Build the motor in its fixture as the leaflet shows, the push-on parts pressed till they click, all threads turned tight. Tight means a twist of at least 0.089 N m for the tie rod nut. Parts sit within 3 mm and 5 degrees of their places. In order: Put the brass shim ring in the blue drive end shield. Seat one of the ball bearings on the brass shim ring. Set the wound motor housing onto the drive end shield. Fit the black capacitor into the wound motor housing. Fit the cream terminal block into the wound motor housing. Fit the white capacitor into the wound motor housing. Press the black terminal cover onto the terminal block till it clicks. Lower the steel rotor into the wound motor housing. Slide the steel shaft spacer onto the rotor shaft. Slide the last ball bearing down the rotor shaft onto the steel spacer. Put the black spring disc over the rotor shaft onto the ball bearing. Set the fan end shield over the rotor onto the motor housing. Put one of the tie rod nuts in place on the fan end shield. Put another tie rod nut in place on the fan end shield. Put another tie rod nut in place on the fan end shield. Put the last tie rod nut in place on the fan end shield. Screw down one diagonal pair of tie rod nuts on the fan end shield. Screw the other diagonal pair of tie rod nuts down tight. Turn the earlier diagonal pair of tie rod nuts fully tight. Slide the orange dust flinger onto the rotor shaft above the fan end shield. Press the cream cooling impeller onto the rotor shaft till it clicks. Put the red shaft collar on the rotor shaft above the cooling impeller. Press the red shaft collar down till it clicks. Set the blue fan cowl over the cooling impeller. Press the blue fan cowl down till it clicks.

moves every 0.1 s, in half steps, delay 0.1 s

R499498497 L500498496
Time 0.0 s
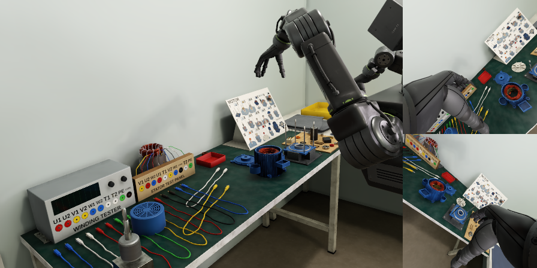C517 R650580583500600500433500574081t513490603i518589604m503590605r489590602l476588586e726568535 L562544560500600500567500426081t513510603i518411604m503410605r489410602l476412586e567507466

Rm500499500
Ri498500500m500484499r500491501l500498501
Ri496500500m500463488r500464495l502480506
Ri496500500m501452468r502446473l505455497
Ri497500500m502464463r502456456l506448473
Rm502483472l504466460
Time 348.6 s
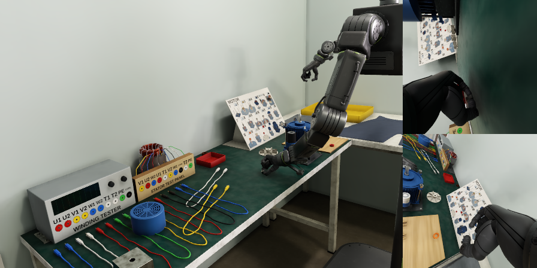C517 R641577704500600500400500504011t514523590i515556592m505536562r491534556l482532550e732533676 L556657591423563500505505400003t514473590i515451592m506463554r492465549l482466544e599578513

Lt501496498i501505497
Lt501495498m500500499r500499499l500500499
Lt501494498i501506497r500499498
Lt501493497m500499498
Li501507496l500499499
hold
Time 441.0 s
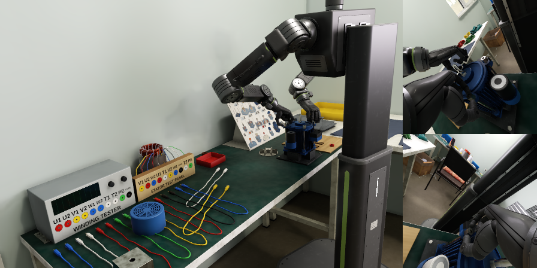C517 R625616632504599490539489409010t515524591i514555591m506537562r492534555l482533550e664535689 L591616632508600502403508476007t515476591i515448591m506464553r492466548l482467543e520556572

L504498497504358497500
L501498498504356497500
L498496499504354500500
L495496496504352502500m500500504r500500503l500500501
L495496496504360502500t499499500i500501500m500500505l500500503
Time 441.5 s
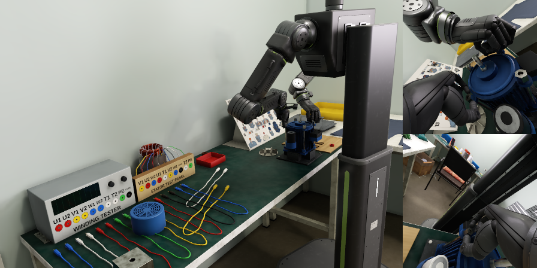C517 R625616632504599490539489409010t515524591i514555591m506537562r492534555l482533550e664535689 L592616632504600509468510406010t515477591i514444592m506464553r492467548l482467543e537573546

L495498493501398503500m500500505r500500506e660548460
L496498494501444503500m500500505r500499504
L498500495l501500504
Lm500500503r500500502
hold
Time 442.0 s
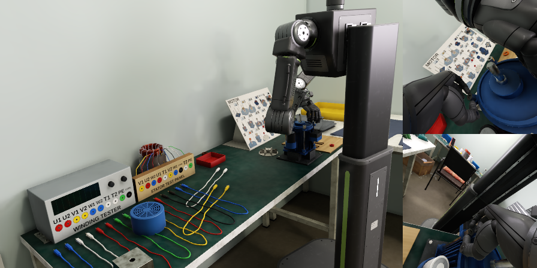C517 R625616632504599490540489409010t515524591i514555591m506537562r492534555l482533550e664535689 L591616632497599510532511406009t514476591i514445592m506464561r492466554l482467547e565583538

hold
Ll500500501
L501500498500506500500t500498500i500503500
L502500501500544500500t500496500i501505500
L502500501500586500500t500496500i501505500
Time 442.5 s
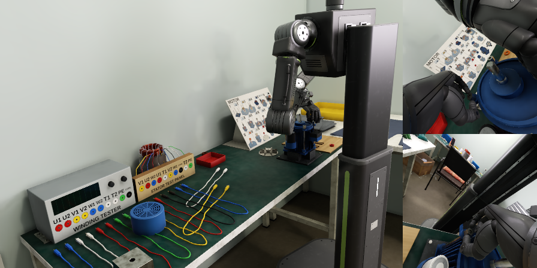C517 R625616632504599490540489409010t515524591i514555591m506537562r492534555l482533550e664535689 L591616632497599510532511406008t514476591i514445592m506464562r492467555l482467550e565583538

L499498502500610500500t500497500i501506500
L497498501500614500500t500500499i500502499
L497498501498614499500t501495497i501505496m500500498r500499498l500500498
L500498500499616497500t501490494i502509493m500500497r500500497
L500496500499616497500t501490495i502509494
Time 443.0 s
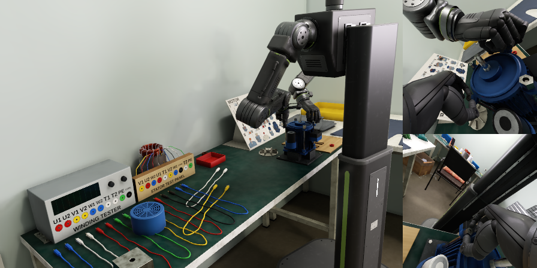C517 R625616632504599490539489409010t515524591i514555591m506537562r492534555l482533550e664535689 L591616632503599510463510408003t515473590i515451592m506464562r492466555l482467550e538573546

L500496500499616497500t501488495i501510495m500500497r500500498l501500498
L500496500499616497500m500500497r500500498
L499496502501616498500i502511495r500500498l501500498
L501496503501618498500m500500497r500500498l500500498
L502496501499612497500
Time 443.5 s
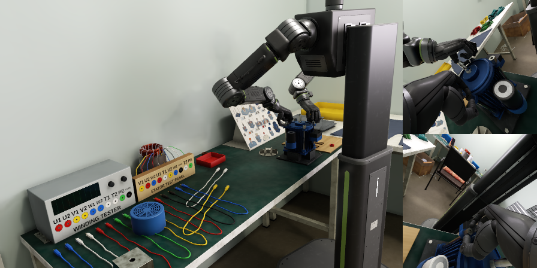C517 R625616632504599490539489409010t515524591i514555591m506537562r492534555l482533550e664535689 L592616632509600504406510467002t515472590i515451591m506464557r492466551l483467547e520557569

L503496499499582497500m500500497r500500498l500500498
hold
hold
Li502511493m500499499r500499499l500499499
L500496500500502500500t500493495i502508495
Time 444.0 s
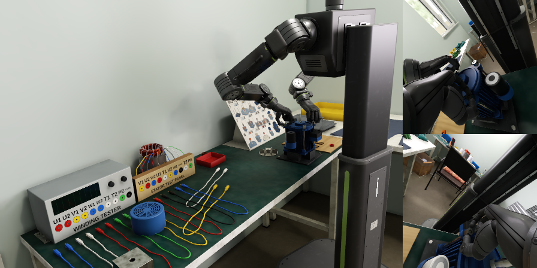C517 R625616632504599490540489409010t515524591i514555591m506537562r492534555l482533550e664535689 L592616632511599498402511518002t515472591i515451592m506464554r492467549l482467544e523555583

Lt500496497i501505497r500499499l500499499
Lm500499499l500499499
Lt500498499i500503499
Lt500500501i500501500m500501500l500500501
L501498498500498500500t500501501i500499500m500501501r500500501l500501501
Lt500502500i500498499
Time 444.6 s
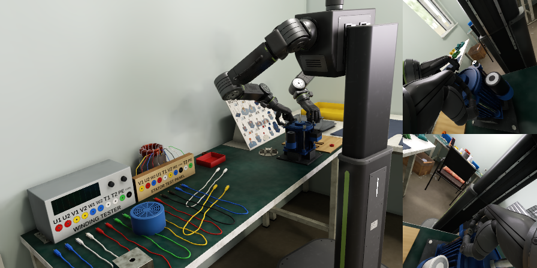C517 R625616632504599490539489409010t515524591i514555591m506537562r492534555l482533550e664535689 L592616632511599498402511518004t515473591i515450593m506463552r492465548l482466544e523555583

L499500497500478500500t500502500i500498499
L499500497500442500500t500503500i500497500
L497500496500408500500
L497500496500390500500t500502500i500498500
L500500496503384499500i499498500
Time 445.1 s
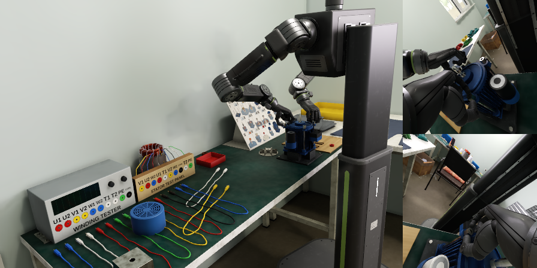C517 R625616632504599490539489409010t515524591i514555591m506537562r492534555l482533550e664535689 L592616632510600501401510492008t515476591i515447592m506463553r492466549l482466544e520555576

L502500496503382499500
L502498496503382499500i499498501
L501498498503380499500
L499498497503378499500i499498501
L497498496504378500500i500499500m500500504r500501502l500500502
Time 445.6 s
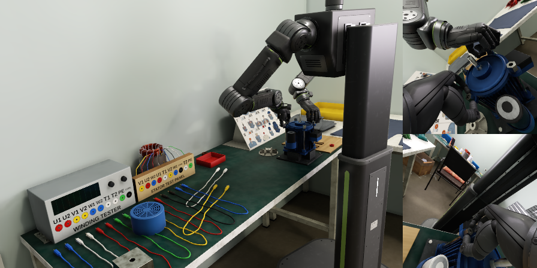C517 R625616632504599490539489409010t515524591i514555591m506537562r492534555l482533550e664535689 L591616632506600508447510416010t515477591i514445592m506463553r492466549l482466544e526565555

L497498496504378502500i500501500m500501506r500502503l500500503
L497498496501378503500t499499500i500501499m500500507r500501505
L498498495501398503500m500500505e664556460
L498498495501434503500r499499503l501501503
Lm500500502
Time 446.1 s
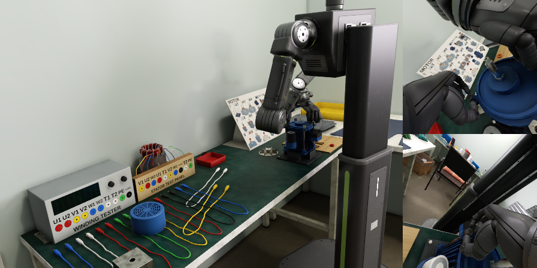C517 R625616632504599490540489409010t515524591i514555591m506537562r492534555l482533550e664535689 L591616632498599511525511404009t514476591i514445592m506464561r492467554l482466547e557581540

hold
Lr500500501l500500501
hold
Lt500498500i500503500
Lt500496500i500505500
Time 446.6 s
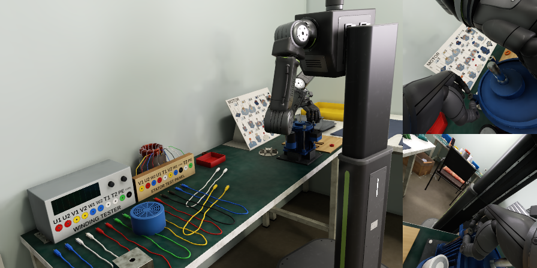C517 R625616632504599490539489409010t515524591i514555591m506537562r492534555l482533550e664535689 L590616632496599510533511406009t514476591i514445592m506464562r492466555l482467550e564583538

Le512500493
L502500496500502500500i500505500e518502491
L501500498500508500500t500503500i500505500e512500490
L501500498500538500500t501500498i501503498
L500500500500572500500t501495496i501506496m500500498r500500498l500500498
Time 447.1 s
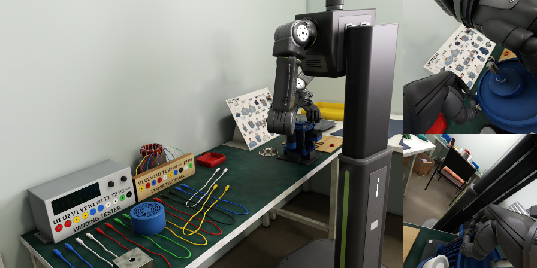C517 R625616632504599490540489409010t515524591i514555591m506537562r492534555l482533550e664535689 L591616632497599510530511405004t514474591i515450593m506464562r492466556l482467550e566583537

L500500500500598500500t501490494i502510493m500500497
L500498500500610500500t501490495r500500497l501500498
L500498500500614500500t501489495i502511494m500500497l501499498
L500498500500608500500t502489496m500500497r500500498
L498496499499576497500r500500498l500500498
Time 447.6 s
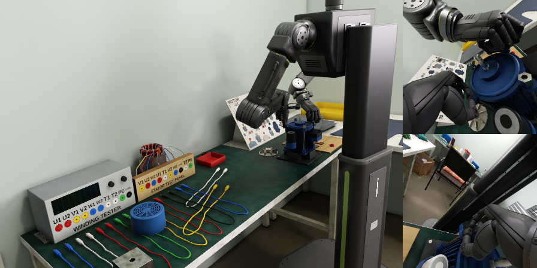C517 R625616632504599490539489409010t515524591i514555591m506537562r492534555l482533550e664535689 L591616632503599510460510409003t514473589i515451591m506464558r492467553l483467547e541575544

Lm500500497r500500498l500500498
hold
Lt501489495m500500497r500500498l500500498
hold
Lt500493497i501508496m500499498r500499498l500499498
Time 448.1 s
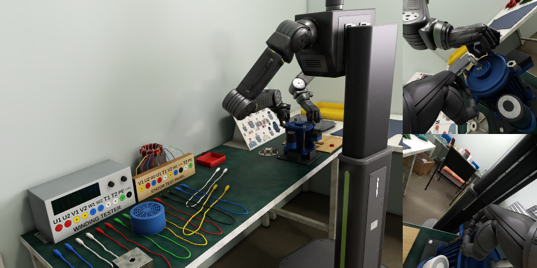C517 R625616632504599490539489409010t515524591i514555591m506537562r492534555l482533550e664535689 L591616632507599508439511421002t515472590i515451592m506464554r492467550l482467544e529568552

Rt500499500i500501500 Lt500497498i501504498m500499500r500500499l500499500
Lt500501500i500501500m500500501r500500501l500500501
Li500499500
Lt500502500i500498500
Lt500502500i500498499
L501500498t500503500i500498499
Lt500503500i499496499
Li500497500
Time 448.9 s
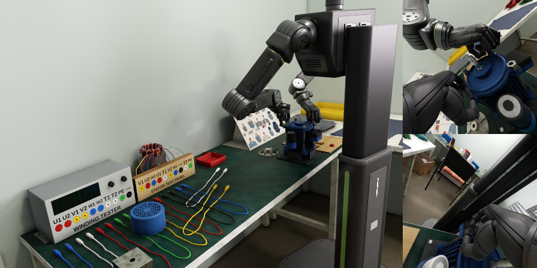C517 R625616632504599490539489409011t515523591i514556592m505537562r492534555l482533550e664535689 L591616632507599508439511422007t515475590i515448592m506463554r492467550l482466545e529567552

Lm500500503r500500502l500500501
Li500499500m500500505r500500503l500501503
Lm500500505r500500503
Lt499500500m499500505r500499503l500500503
R502486501 L502486496r500500502
